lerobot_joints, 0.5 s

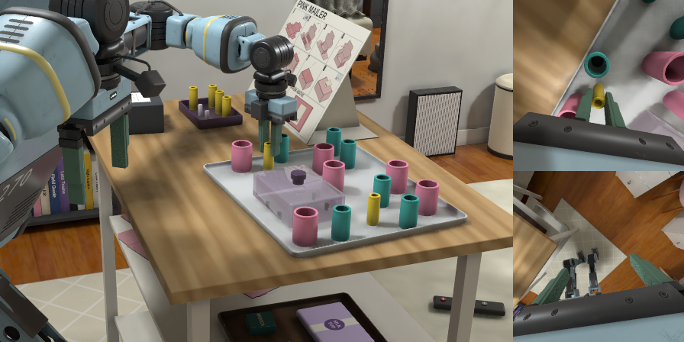R joints 138 53 -64 124 -58 115 -100, 360 -239 288, 0 0 -100, 0 -100 0, 110. L joints 115 94 -87 114 88 -86 81, 383 514 52, 0 1 -100, 88 -48 0, 21. Torso joints 327. Base. Camera 805 -1110 698, -25 89 -38, 96 28 2
{"right_j1.pos": 138.3, "right_j2.pos": 53.2, "right_j3.pos": -64.3, "right_j4.pos": 123.6, "right_j5.pos": -58.4, "right_j6.pos": 114.9, "right_j7.pos": -100.2, "right_grip.pos": 100, "left_j1.pos": 115.1, "left_j2.pos": 94.2, "left_j3.pos": -86.5, "left_j4.pos": 113.6, "left_j5.pos": 88.3, "left_j6.pos": -86.4, "left_j7.pos": 81.1, "left_grip.pos": 19, "t1.pos": 327.1, "forward.pos": 0.0, "left.pos": 0.0, "turn_left.pos": 0.0}

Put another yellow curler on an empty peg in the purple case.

{"right_j1.pos": 138.4, "right_j2.pos": 53.2, "right_j3.pos": -64.3, "right_j4.pos": 123.7, "right_j5.pos": -58.3, "right_j6.pos": 114.9, "right_j7.pos": -100.2, "right_grip.pos": 100, "left_j1.pos": 117.5, "left_j2.pos": 96.6, "left_j3.pos": -81.5, "left_j4.pos": 113.7, "left_j5.pos": 91.3, "left_j6.pos": -93.1, "left_j7.pos": 78.7, "left_grip.pos": 17, "t1.pos": 327.1, "forward.pos": 0.0, "left.pos": -0.1, "turn_left.pos": 0.0}
